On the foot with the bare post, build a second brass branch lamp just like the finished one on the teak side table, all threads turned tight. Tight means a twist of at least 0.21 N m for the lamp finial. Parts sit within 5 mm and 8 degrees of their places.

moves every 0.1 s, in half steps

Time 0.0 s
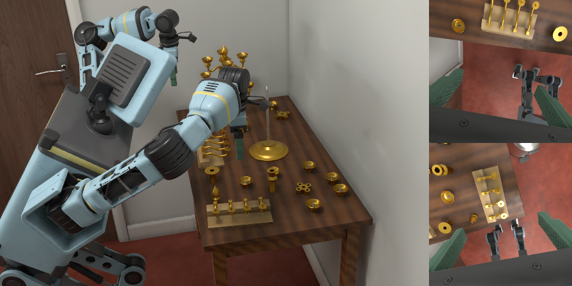C530 R502701572500600500505500400110e460664510 L447689686501600500506500400110e373650703

hold
R500496500 L500496500
R500486500e507504499 L500486500e502498509
R498472501e510500502 L497474500e504490515
R498462501e507488502 L497464500e503478513
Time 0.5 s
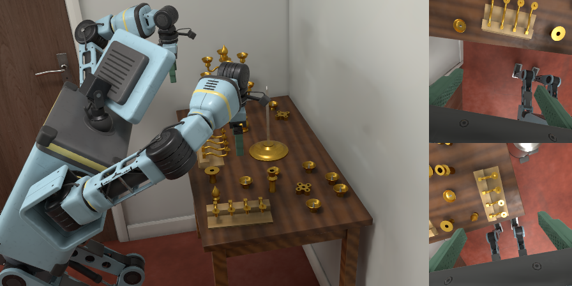C530 R502696572500600500505500400110e461664510 L446685686501600500506500400110e374649704

R497454500e502480506 L498454501e504468507
R499446498e502474509 L500446500e504464505
R502448499e499470508 L500450500e503462503
R500456500499500498500e498468507 L500456500499500498500e500462503
R500460500e498468504 L500458500e498462501
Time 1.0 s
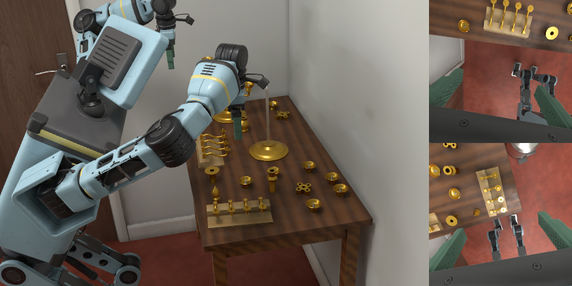C530 R501683572501600500505500400110e461657512 L446672686502600500506500400110e374639706

R500458500e497466505 L500458500e501462502
R500456500e497466505 L500458500e501460502
R500454500e497464505 L500454500e500458500
R500454500e495462504 L500454500502500499500e500456500
R500456500e494462505 L500456500e500456500
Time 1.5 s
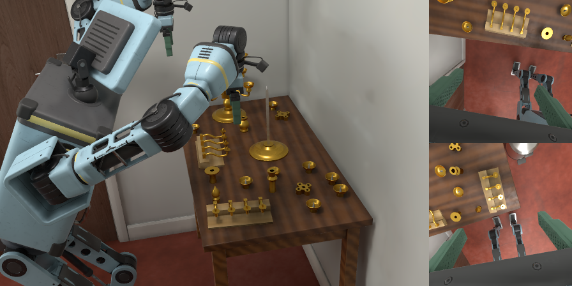C530 R501671572501600500505500400110e460647514 L446660686502600500506500400110e374628706

R500456500e494462505 L500456500e500456500
R500456500e494462505 L500456500e500456500
R501458502e494462505 L500458500e501456502
R501462502e494462505 L500462500e501456502
R501472502e494468502 L503470500498500501500e501458504
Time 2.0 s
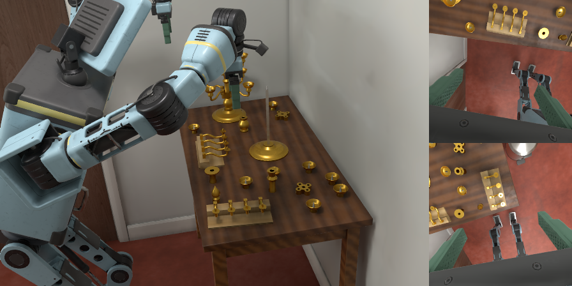C530 R501659572501600500505500400110e458637516 L446649686502600500506500400110e374616706

R503488500501500502500e498482501 L503484500e504472505
R503500500e501498502 L503498500e505490503
R502506499 L503504500501500502500e504502502
R500496500500500500500
hold
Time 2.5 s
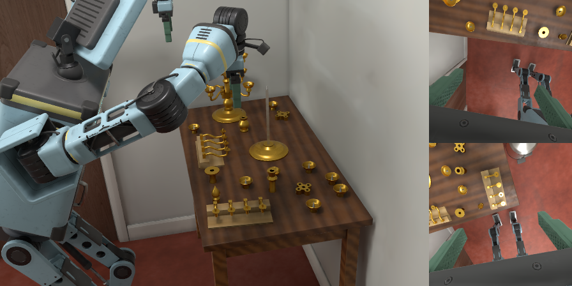C530 R502659572500600500505500400110e458635516 L447648686500600500506500400110e375612707

hold
B501501500
B508505503
R500500500 B519511507
B532519511
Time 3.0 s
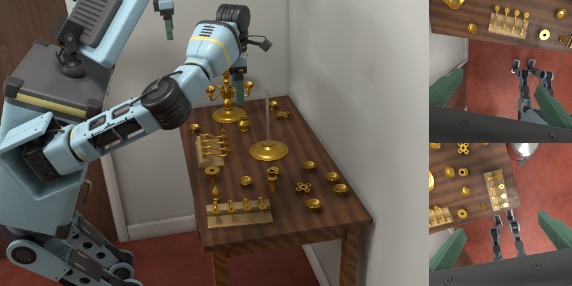C530 R506658576501600501507500400110e462635519 L449647690501600501507501400110e377612709

B542526514
B548530517
B550532518
L497498500 B549531518
B544527516
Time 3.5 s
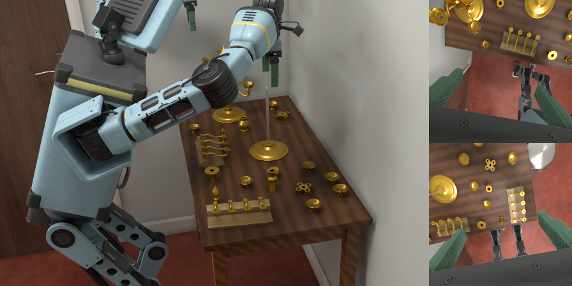C530 R531659604500600500513500401110e489635543 L468648714501600500513500401110e393612727

B535521512
B524514508
B510507504
hold
hold
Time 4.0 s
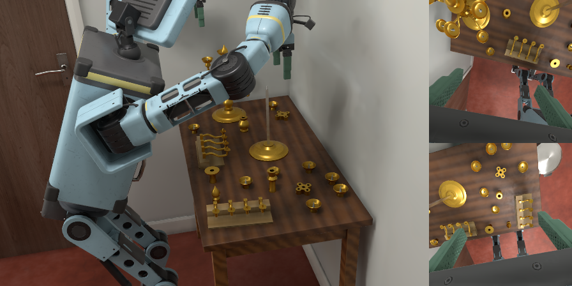C530 R538659613500600500515500401110e501635554 L472648722501600500515500401110e400612735

hold
hold
hold
hold
hold
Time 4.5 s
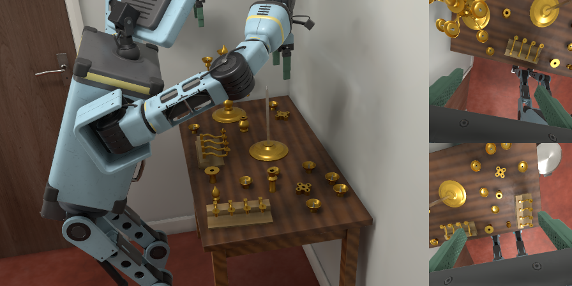C530 R538659613500600500515500401110e501635554 L472648722501600500515500401110e399612735

hold
hold
L510504484502498496500
L517512465501496492500
L525542448503496487500
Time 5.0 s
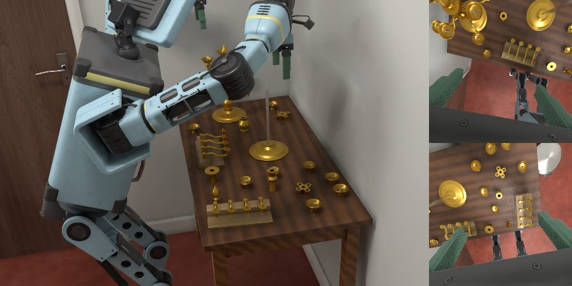C530 R538659613500600500515500401110e501635554 L475650717505600501517500402110e400612734

L531574443503496482500
L530596449505494481500
L530604457503492479460
L529610466503494479460
L526612475505494481460
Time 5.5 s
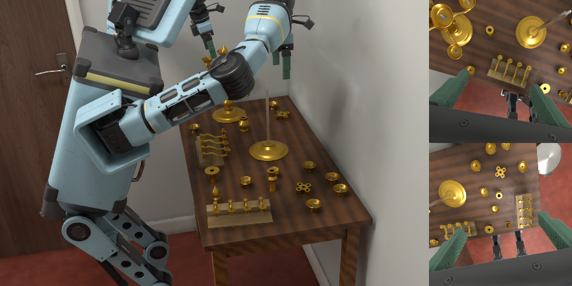C530 R538659613500600500515500401110e501635554 L483676705522597506523501403086e403614736

L524614485505494481473
L523616494503494479500
L524616504503494479500
L523616512505494481500
L523616518505494481500
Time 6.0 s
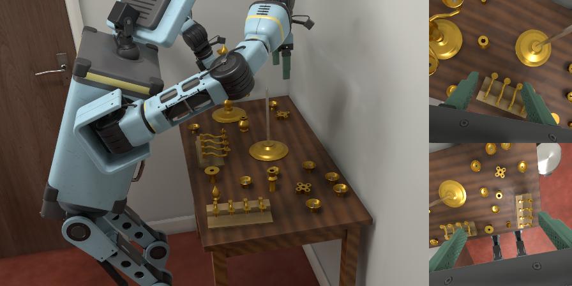C530 R538659613500600500515500401110e501635554 L489707705538592511529500404066e414618739

L522614523506494479500
L522610533506492479500
L520608540507492481500
L521608547507492481500
L525606552507492481500
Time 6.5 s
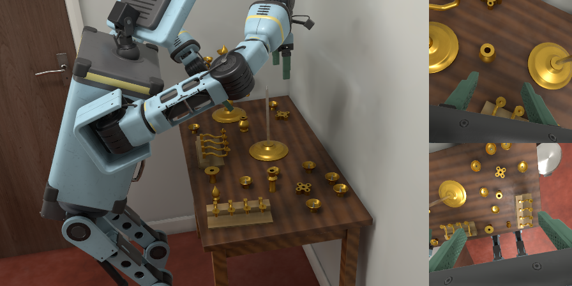C530 R538659613500600500515500401110e501635554 L496736714552583519535499406066e426639747

L528602555507494481500
L526594554507494481500
L524574545507494484500
L522552533505496488500
L514526517
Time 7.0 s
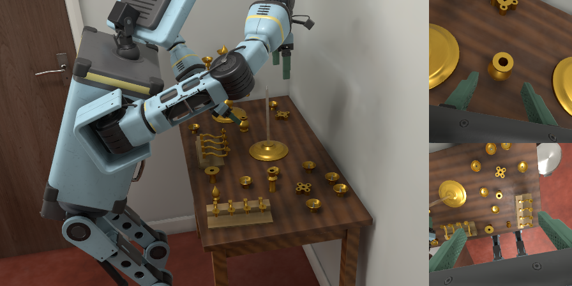C530 R538659613500600500515500401110e501635554 L503756725561575525539499408066e432658749

hold
hold
hold
L515512508
L530526514502500499500
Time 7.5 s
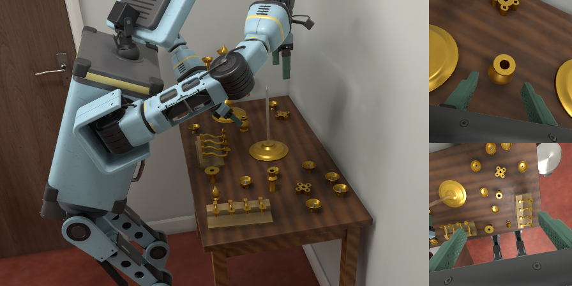C530 R538659613500600500515500401110e501635554 L504757725562575525539499408066e434659749

L537536516
L534538513
L525528511
L515518508
L507508505
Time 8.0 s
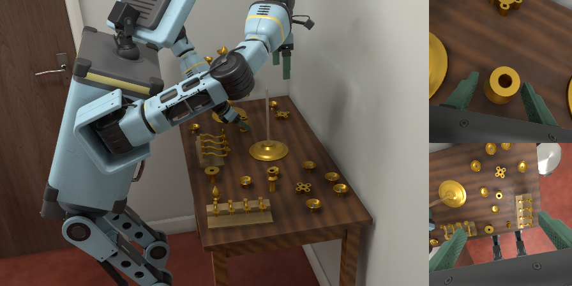C530 R538659613500600500515500401110e501635554 L512765729562574526539499408066e442664745

hold
hold
L500500500500500500460
L500500500500500500460
L500500500500500500460
L500500500500500500460
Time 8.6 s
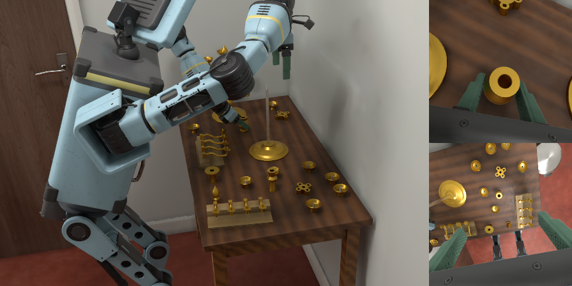C530 R538659613500600500515500401110e501635554 L512765729562574526539499408046e442664745

L500500500500500500490
L500500500500500500490
L500500500500500500490
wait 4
L502474499500502500500
L503442495500504500500
L513408479500510500500e480434504
Re500502500 L519388461500514500500e485422497
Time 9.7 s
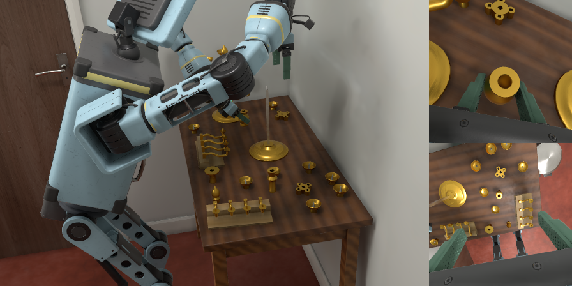C530 R538659613500600500515500401110e501635554 L513755727562575523536499407046e439657746

L527378449502516499500e487416490
L529382444502518499500e495418481
L531384440500520500500e501414470
L534384435499518498500e506408461
L535388432500518497500
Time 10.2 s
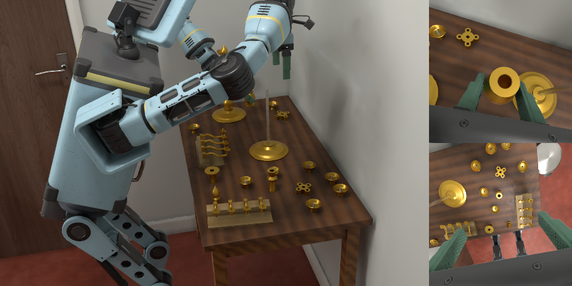C530 R538659613500600500515500401110e501635554 L519725712565575513520499402046e437634740

L536388431502518499500e502426459
L535392429500518500500e496448470
L536394428500518500500e496472483
L537402425500518500500e505488488
L538414424499518498500e517498489
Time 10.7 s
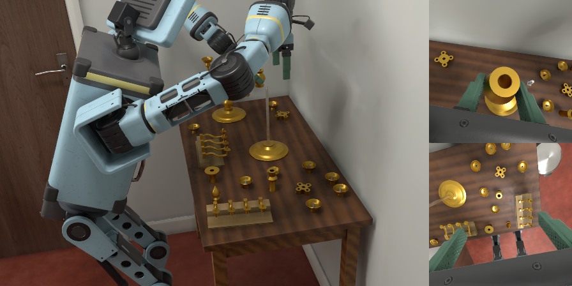C530 R538659613500600500515500401110e501635554 L527699695567575504505500400046e438621733

L532448435499514498500e526512494
L521486454500510500500e529520497
L512502477e518516500
Le506506501
hold
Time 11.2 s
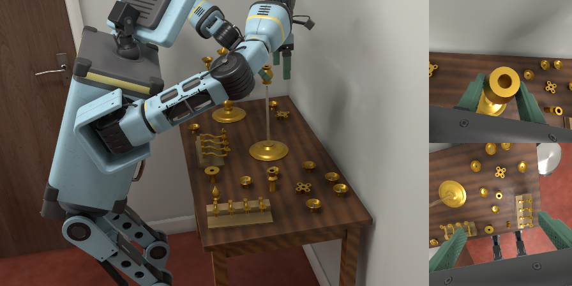C530 R539659613500600500515500401110e501635554 L534691682567575497496500400046e443624732

hold
hold
hold
L499510498500500497500
L497522497
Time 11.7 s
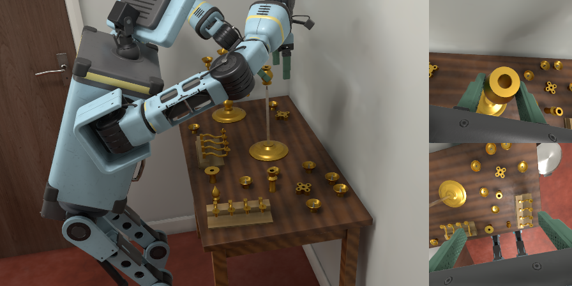C530 R538659613500600500515500401110e501635554 L533693682567574497496500400046e443624732

L499526498
L500522500
L499516498
L497512500
L499508498
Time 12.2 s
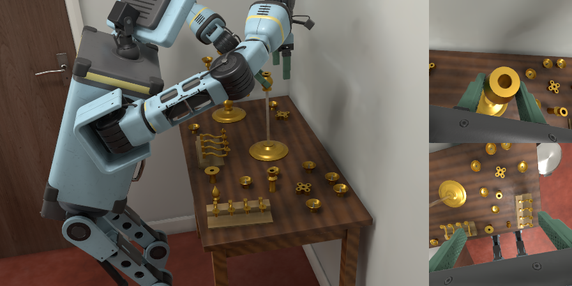C530 R538659613500600500515500401110e501635554 L533698682567574497496500400046e445627732

L500506500
hold
hold
L497498500
hold
L500502500
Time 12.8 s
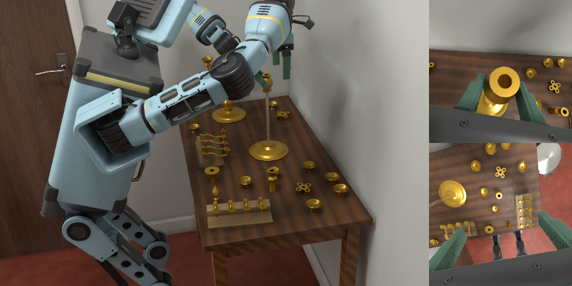C530 R538659613500600500515500401110e501635554 L533699682567574497496500400046e446628732

L500524500
L499548498
L497566500
L498570501
L498572501
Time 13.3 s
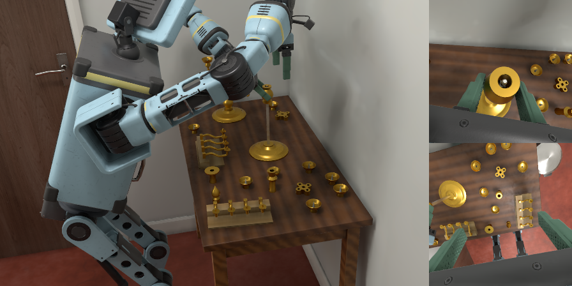C530 R538659613500600500515500401110e501635554 L534713682567574497496500400046e451635733

L499574498
L499574498
L499574498
L497574500
L498574501
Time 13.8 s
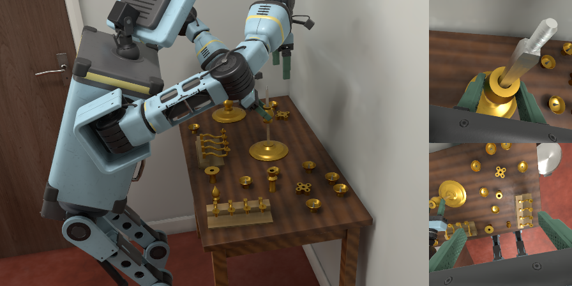C530 R538659613500600500515500401110e501635554 L534733682567574497496500400046e457649733

L498572501
L497572500
L497570500
L497564500
L500544500
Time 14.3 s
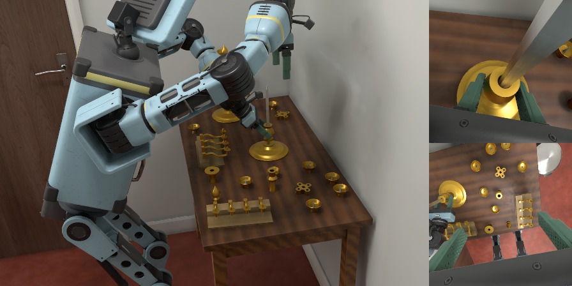C530 R538659613500600500515500401110e501635554 L534753682567574497496500400046e461664731

L500524500
L499508498
L497502500
L497500500
hold
R499496498
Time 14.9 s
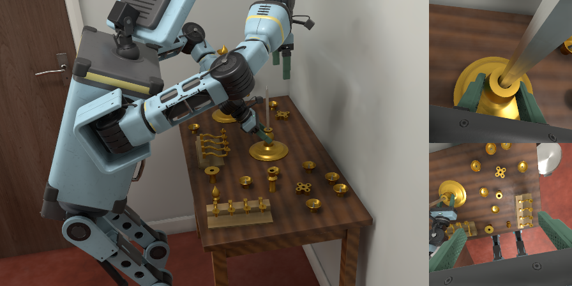C530 R538659613500600500515500401110e501635554 L534756682567574497496500400046e462666731

R491480495500508500500e492480494
R477460485500516500500e485460482
R450458468500524500500e479450447
R424472452500532500500e472444414
R410496439500536500500e467450395
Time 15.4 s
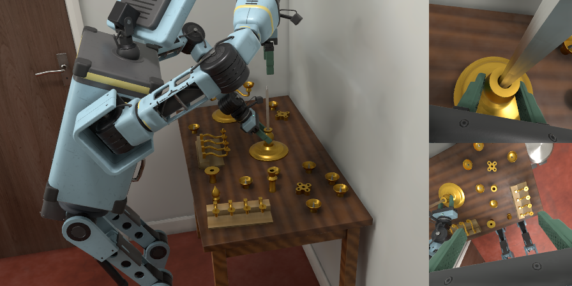C530 R526652605501600500494500400110e496625543 L534756682567574497496500400046e462666731

R406518437500536500500e469470393
R409536440501536502500e475490404
R411548444500536503500e477502413
R416558445500536503500e482514422
R421566449500536500500e487524431
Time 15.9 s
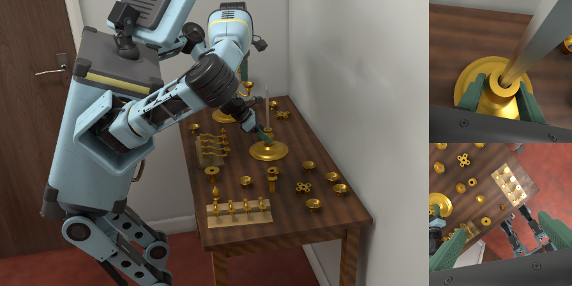C530 R502664590501600500462500408110e489622518 L534756682567574497496500400046e462666731

R428572454500536500500
R437572459501532502500
R452562470500526503500
R468544480500518503500
R484524490
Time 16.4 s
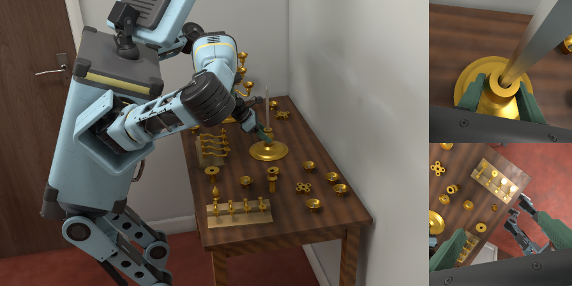C530 R489679582500600500441500419110e486628506 L534756682567574497496500400046e462666731

R495508497500502500500
hold
hold
L500502500500500500510
hold
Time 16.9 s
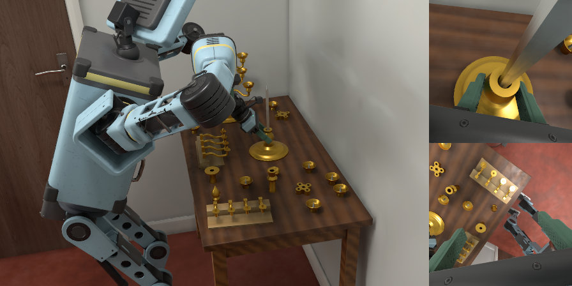C530 R489679582500600500441500419110e486629505 L534756682567574497496500400053e462666731

hold
hold
L492490499
L474470500
L460448502
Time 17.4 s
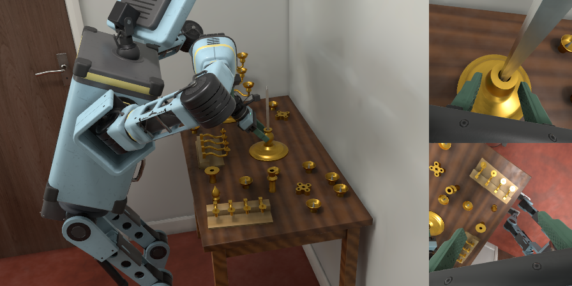C530 R489679582500600500441500419110e486629505 L530752682567574497496500400056e460665732

L452432501
L459414500
L472394500
L486380499
L497374500
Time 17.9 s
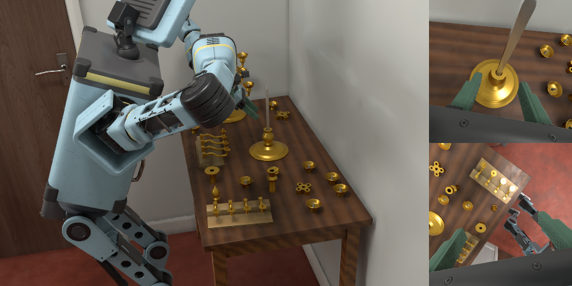C530 R489679582500600500441500419110e486629505 L522726682568574497496500400056e449649739

L506372501
L513372500
L517374499
L518376500e466438487
L514392498
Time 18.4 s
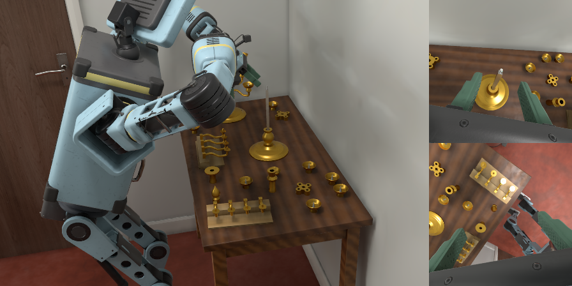C530 R489679582500600500441500419110e486629505 L525693682568574497496500400056e439628737

L510416500
L506450501
L503480500
hold
L500500500
hold
